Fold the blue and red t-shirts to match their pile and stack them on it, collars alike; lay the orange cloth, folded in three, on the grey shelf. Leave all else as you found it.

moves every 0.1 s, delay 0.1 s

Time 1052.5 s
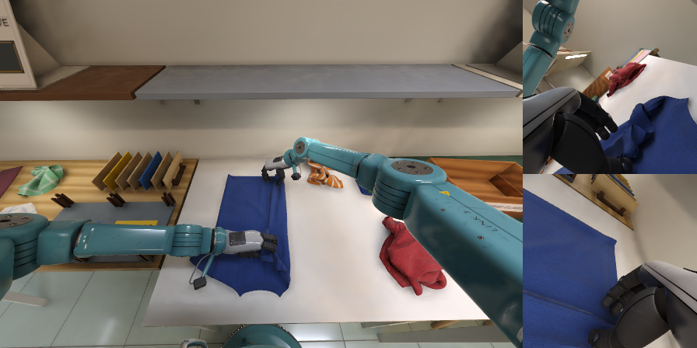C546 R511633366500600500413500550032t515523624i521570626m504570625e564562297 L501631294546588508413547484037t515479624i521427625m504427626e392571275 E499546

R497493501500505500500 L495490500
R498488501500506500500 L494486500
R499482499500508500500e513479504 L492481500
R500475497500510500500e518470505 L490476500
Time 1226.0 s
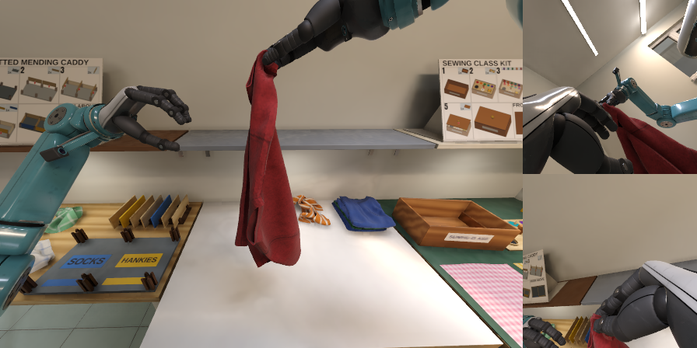C528 R503493322411546502503500600000t516538625i521550626m505547625e598519279 L458521323587547487454588508040t515481625i521426625m504426625e396566282 E500528

L482513498496499501500
L491517498492497501500
L494523498488495500500
L492528498486495499500
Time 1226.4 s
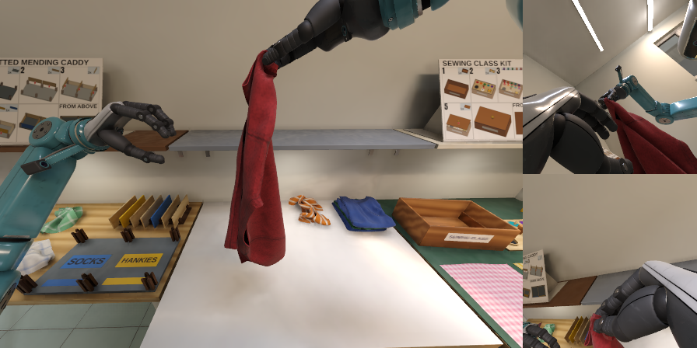C528 R503493322411546502503500600000t516538625i521550626m505547625e598519279 L453529322588546485453588496040t515481625i521426625m504426625e391572276 E500528

L492530497485495499500e491525478
L493531497484494499500e492525477
L493531497484494499500
L493531497484494499500
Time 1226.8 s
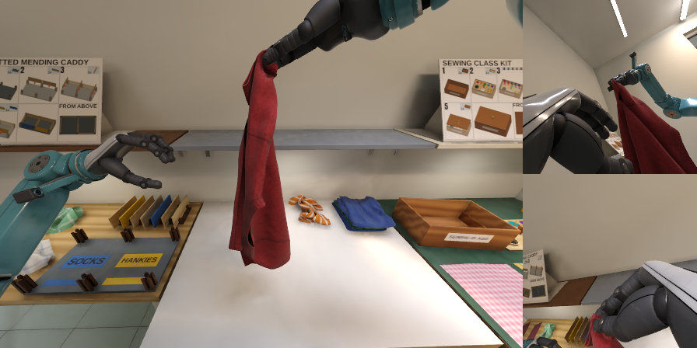C528 R503493322411546502503500600000t516538625i521550626m505547625e598519279 L450542321590541483456585471040t515481625i521426625m504426625e387582266 E500528

L494531497485494499500
L496532497485494498500
L497532498485494498500e497517475
L496533498484494498500e499517476
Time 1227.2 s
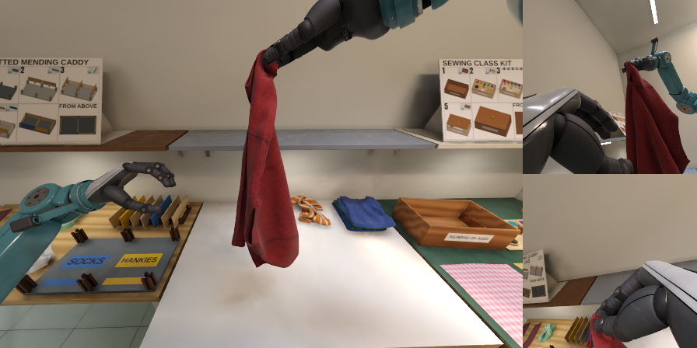C528 R503492322411546502503500600000t516538625i521550626m505547625e598519279 L448555320592534483462577449040t515481625i521426625m504426625e383589254 E500528

L497533497484494498500
L498533496485494498500
L499533497485494498500
L499533497485494498500
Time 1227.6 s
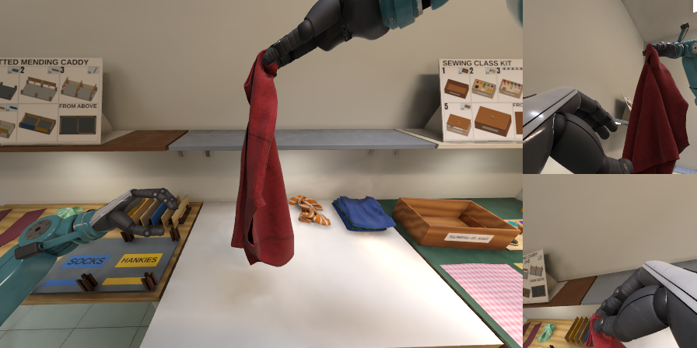C528 R503492322411546502503500600000t516538625i521550626m505547625e598519279 L447569318595527484470563429040t515481625i521426625m504426625e382594243 E500528

L500534497485494499500
L501534497484493499500e495501478
L502533497484494498500e495500480
Re501497498 L503532496485494498500
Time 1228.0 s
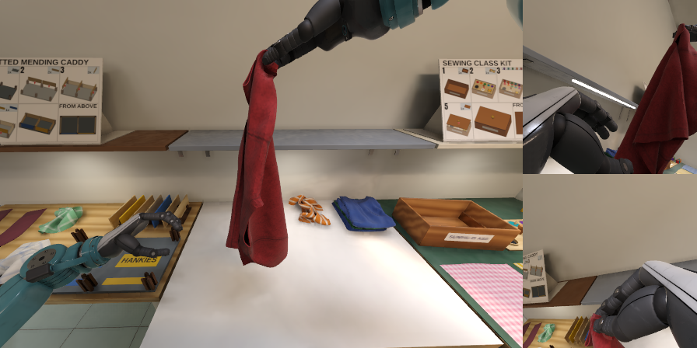C528 R503492322411546502503500600000t516538625i521550626m505546625e598519279 L447583317597522487479545413040t515481625i521426625m504426625e380595234 E500528

L503532497485494499500
L504531497484494499500
L504531497484494499500
L505530497484494499500
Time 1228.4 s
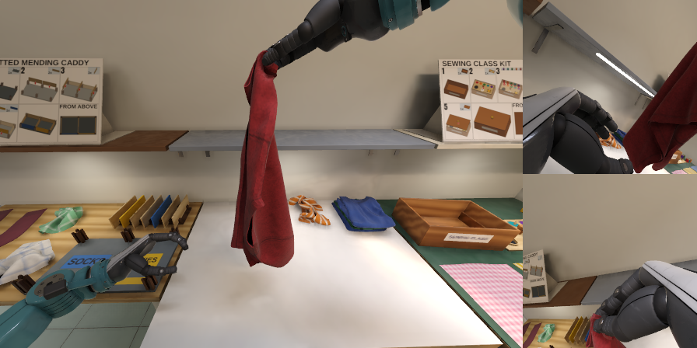C528 R503493322411546502503500600000t516538625i521550626m505546625e598518278 L449597316598517492488524404040t515481625i521426625m504426625e380595228 E500528

L506530497484495499500
L506528497486495499500
L504523498489495500500
L503516498492497500500
